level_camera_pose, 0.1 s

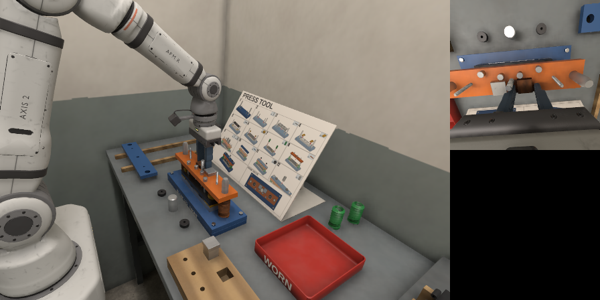R -46 372 676, 0 100 1, -53 -1 85, 37. Base. Camera 490, 2 44 90, 100 -4 0
R488593419500600501447499585037 B500500500

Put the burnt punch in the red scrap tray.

R488593419500600501447499585000
